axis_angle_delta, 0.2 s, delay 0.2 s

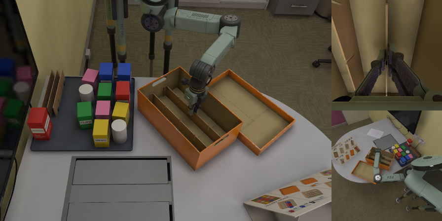R 700 3 62, 0 0 -100, -30 95 0, 4. Base. Camera 1389 -469 1098, -55 28 -79, 37 93 6

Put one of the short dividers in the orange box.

position: 0.0 0.0 0.8; rotation: -0.04 -0.10 -0.99 0.3; gripper: 1.4
base: 0.0 0.0 0.0
